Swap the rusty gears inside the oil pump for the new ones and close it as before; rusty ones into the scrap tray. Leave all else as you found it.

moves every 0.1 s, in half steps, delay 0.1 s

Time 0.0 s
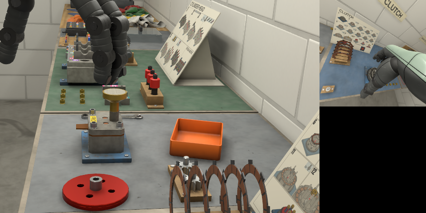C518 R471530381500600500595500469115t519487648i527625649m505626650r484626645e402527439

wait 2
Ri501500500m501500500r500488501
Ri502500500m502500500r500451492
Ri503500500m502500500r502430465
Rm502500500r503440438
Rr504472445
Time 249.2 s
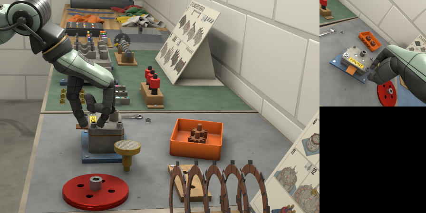C518 R469590489500600501599500515007t520538649i521576651m508553590r487549579e358556496

R497496518i500499499
R496496515498500499500
R500500500i500499500
hold
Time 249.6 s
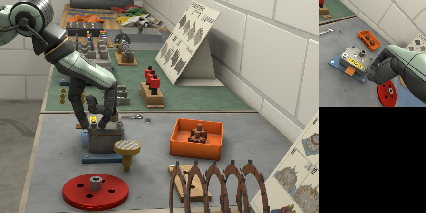C518 R468590492500600500599500515007t520538649i521574650m508553590r487549579e358556496

R501502496
R499496502t500498500i500502500
R499476504
R504458508t500498500
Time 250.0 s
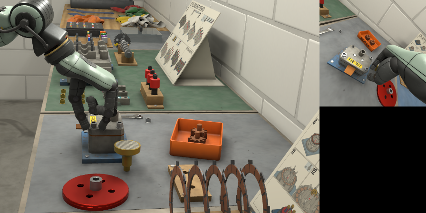C518 R468589492500600500599500515008t520537649i521575650m508553590r487549579e358556496

R519458534
R531470566
R538484586
R540496593
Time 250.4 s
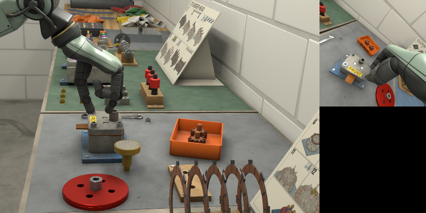C518 R474581504500600500599500515010t519536649i521576650m508553590r487549579e365556496

R540502593500500500500
R540506590
R540512590
R540518590
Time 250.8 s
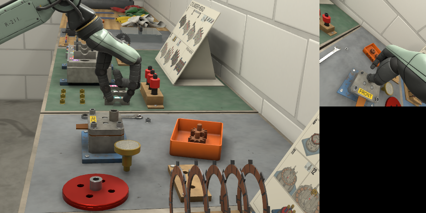C518 R482582522499600499599501515010t519536649i521576650m508553590r487549579e375554499

R538522589
R538526589
R539528587
R539530585
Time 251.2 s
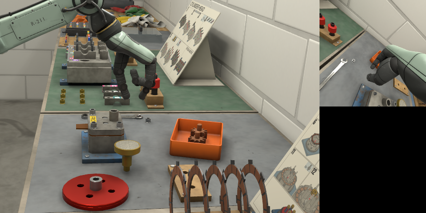C518 R492588544499600499599501515010t519536649i521576650m508553590r487549579e385552506

R534542574
R527554561
R516556535
R504550511
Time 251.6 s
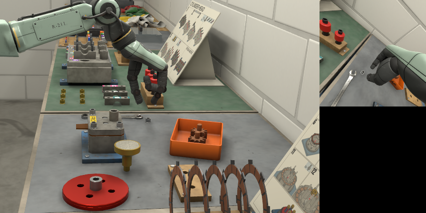C518 R498597557499600499599501515010t519536649i521576650m508553590r487549579e392549512

R500530497
hold
hold
hold
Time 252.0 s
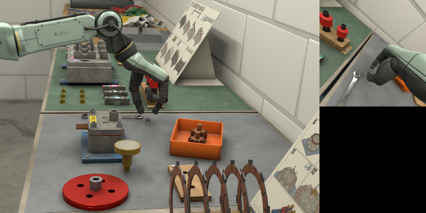C518 R498602557500600500599500515010t519536649i521576650m508553590r487549579e391549511

R500502500
hold
hold
hold
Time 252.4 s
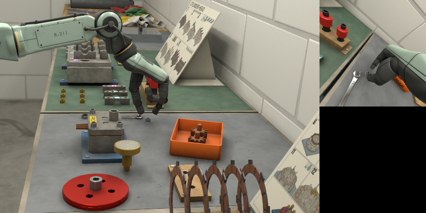C518 R498603557500600500599500515010t519536649i521576650m508553590r487549579e391549511

hold
R500514500
R500526500500498500500
R500526500
R500518500
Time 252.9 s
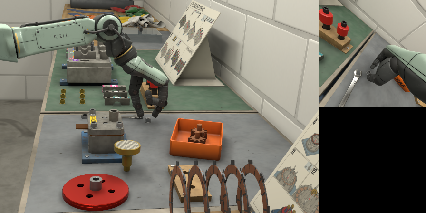C518 R498606557500600500599500516010t519536649i521576650m508553590r487549579e391549511

R500510500
hold
hold
Rt500504500i500496500
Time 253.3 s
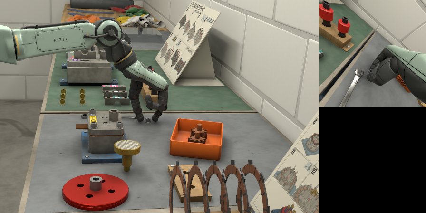C518 R498608557500600500599500516010t519536649i521576650m508553590r487549579e391549511

Rt500505500i500495500
Rt500505500i501494500
Rt500504500i501494500
Rt500504500i501494500
Rt500499500i500498500
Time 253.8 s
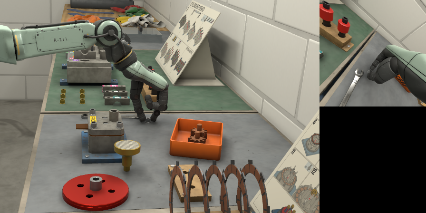C518 R498608557500600500599500516002t520541649i522571651m508553590r487549579e391549511

Rt500504499i500495498m500500499
Rt501508498i501492497m500500496r500500497
R500488500t501509497
R500464500t501510497i501491497m500500496r500500496
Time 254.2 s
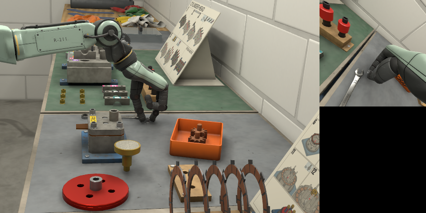C518 R498608557500600500599500516000t519541649i522569650m508553587r487549578e391550511

R498438493m500500496r500500497
R488418479t501509498m500500496r500500497
R477422455t501508498m500500496r500500497
R461444428m500500496r500501497
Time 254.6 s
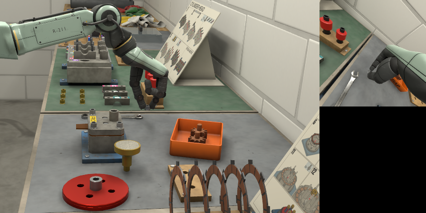C518 R495592552500600500599500516000t519541649i522569650m508553582r487549573e389551509

R455464411
R451470405m500500497r500501497
R451472405499502502500m500500497r500501497
R450476407
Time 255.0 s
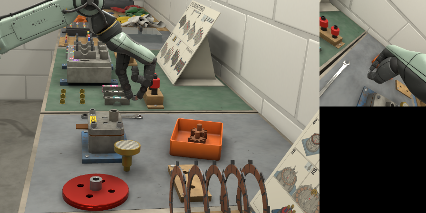C518 R486585535501600500599499515000t519541649i522569650m508553578r487550570e377554501

R458496423m500501498r500501498
R475524451
R490532477
hold
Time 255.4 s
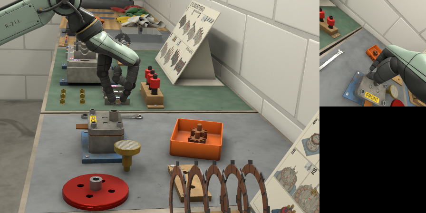C518 R479586521500600500599500515001t519541649i522569650m508554576r487551568e369555498

R500504500
hold
R498500499
hold
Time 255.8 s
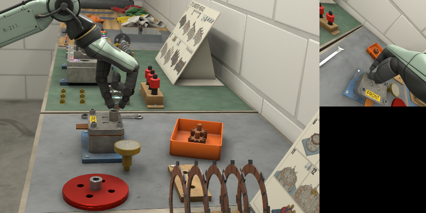C518 R479587521500600500599500515001t519541649i522569650m508554576r487551568e369555498

hold
hold
hold
R500500497
R500506497
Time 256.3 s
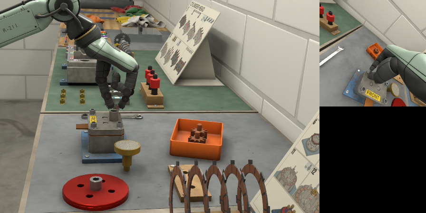C518 R479587521500600500599500515001t519541649i522569650m508554576r487551568e369555498

R500510500
R500508500
hold
hold
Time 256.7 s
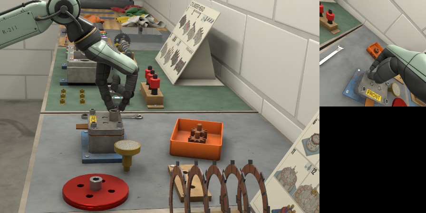C518 R479589521500600500599500515001t519542649i522569650m508554576r487551568e368555498

Rt501506498i501493498r500501500
Rt500502499i500498499r500501500
Rt500499500i500501500r500499500
Rr500499500
Rt500499500
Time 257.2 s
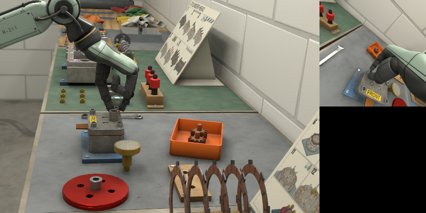C518 R479589521500600500599500515003t519541648i521571651m508554576r487551568e368555498

Rt500498500i500500499
Rt500496500i499502499
Ri499503499
Rt500498500i499503500
Rm500500502r500499502
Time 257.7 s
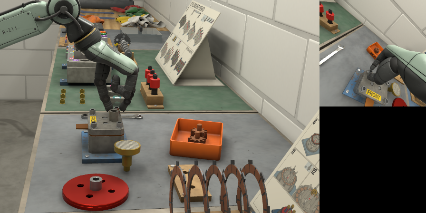C518 R479589521500600500599500515007t519537649i521573650m508554576r487551568e368555498

Rm500498505r500499506
R502502491m500496507r500499508
R504504481m500500506r500499507
R504506478m500500505r500499506
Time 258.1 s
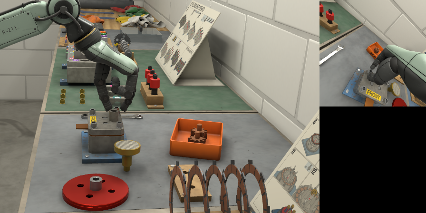C518 R479589520500600500599500515007t519537648i521575650m508551582r487549574e368555498

R506506482
R517504490m500500503
R528500503m500500503r500500501
R515498516
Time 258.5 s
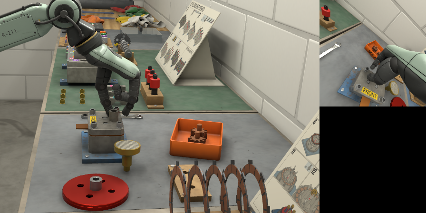C518 R482590517500600500599500515007t519537648i521575650m508552586r487548579e371555498

R498500526m500500503
R493500530m500501502
R497498533t503501500
R502500537t508502501
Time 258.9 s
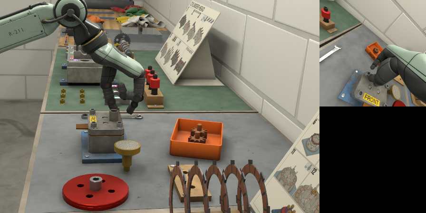C518 R482590522500600499599500515011t510533648i521575650m508552589r487548579e372555498

R501500538t512505500
R472500524t514511499
R443500499t509512498
R456500479t500502500
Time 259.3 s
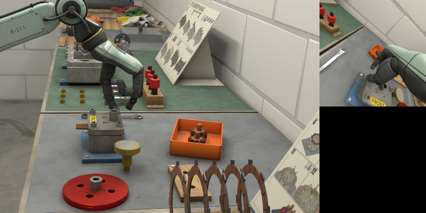C518 R478590527500600499599500515007t522538648i521575650m508553589r487548579e366556498

R490498470t497499500
R507500468t495498500
R507502465
R497502458t499499500
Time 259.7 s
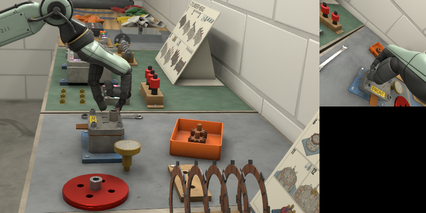C518 R475590522500600500599500516009t520538648i521579651m508553589r487548579e364556497

R494502458i500493499
R526500479i501491498
R558500506i501495499
R546500525i500499500
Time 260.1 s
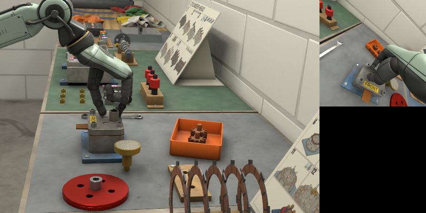C518 R479590515500600500599500515006t520538648i521573650m508553590r487548579e370555497

R510502530i500502500
R493500530i500502500
R494498531
R502498537t508502501
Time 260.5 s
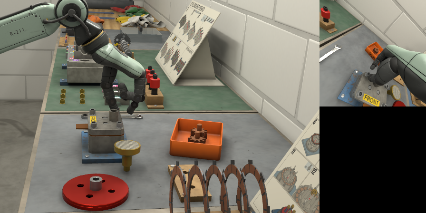C518 R482590521500600499599501515010t512535648i521575650m508553590r487548579e372555498

R503500540t511505500
R473500525t512511499
R441500498t506511498
R454500478t499502500
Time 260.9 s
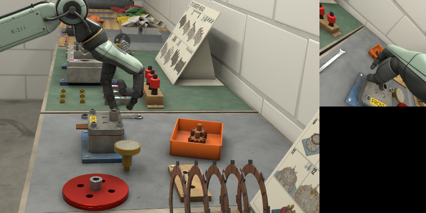C518 R476590526500600499599500515006t523539648i521575650m508553590r487548579e366556498

R489498469t497499500
R507500468
R507502468t498498500
R499502459t499499500i498497500
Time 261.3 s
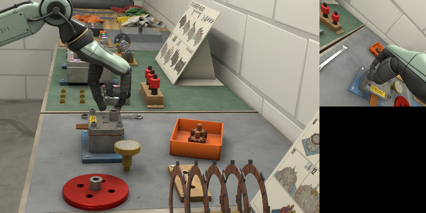C518 R475590522500600500599500516008t520538648i522579651m508553590r487548579e364556497

R494502455
R525500477i500490499
R558500506i500493499
R546502525i500499499
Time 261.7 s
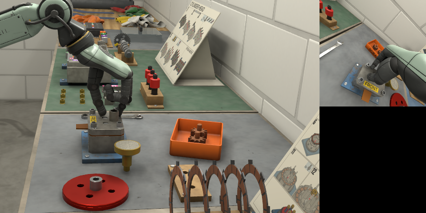C518 R481590516500600500599500515006t520538648i521573650m508553590r487548579e370555497

R511502531i500502500
R493498530
R494498531
R502498537t508502500
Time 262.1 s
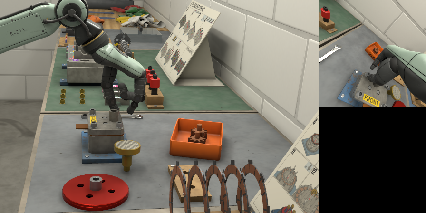C518 R482590521499600499599501515010t512535648i521574650m508553590r487548579e372555498

R503500540t511505500
R473500525t513511499
R441500498t507511499
R455500476t500502500
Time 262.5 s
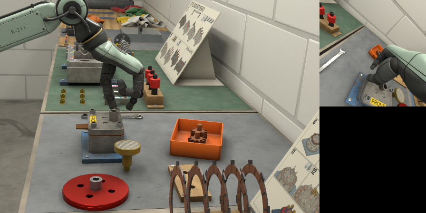C518 R478590527500600499599501515007t523538649i521574650m508553590r487548579e366556498

R489498469t497499500
R506500469t496498500
R505502466
R497502458
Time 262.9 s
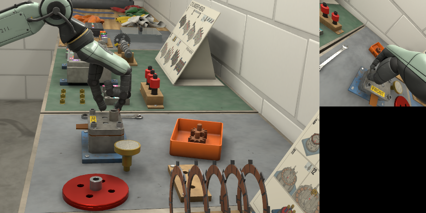C518 R475590522500600500599500516008t521538649i522579651m508553590r487548579e364556497

R495502456i499493498
R524500478i500490498
R558500506
R546500525i500499500
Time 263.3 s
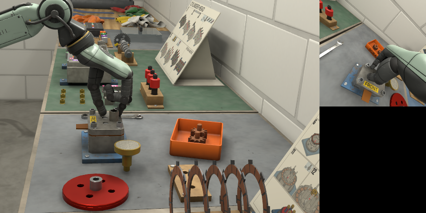C518 R481590516500600500599500515006t520538649i521573650m508553590r487548579e370555497

R511502531i500502500
R494500528
R494498531
R502498537t508501500
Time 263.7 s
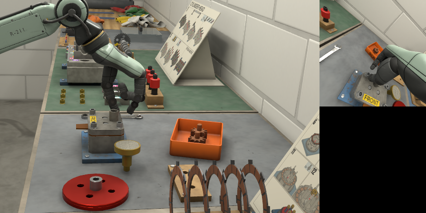C518 R482590521500600499599501515008t512536648i521574650m508553590r487548579e372555498

R501500541t512503500
R471500528t514510499
R442500501t509513498
R455500476t500503500
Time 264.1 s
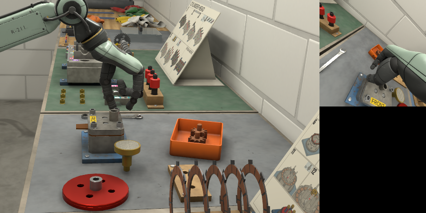C518 R478590527500600499599501515007t523537648i521575650m508553590r487548579e366556498

R490498467t497499500
R507500468t496498501
R507502468
R498502456
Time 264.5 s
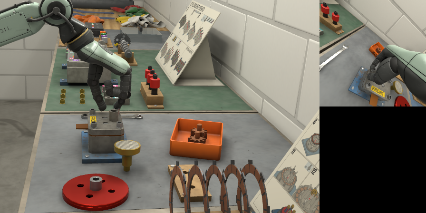C518 R475590523500600501599500516007t521538649i523576650m508553590r487548579e364556497

R493502452i498496500
R509500472i499491499
R530500497i500493499
R529502512i500499500
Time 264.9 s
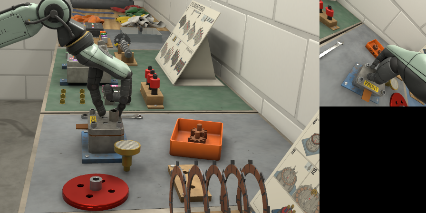C518 R478590515500600500599500515006t520538649i521574650m508553590r487548579e367556497

R514502508i500501500
hold
hold
hold
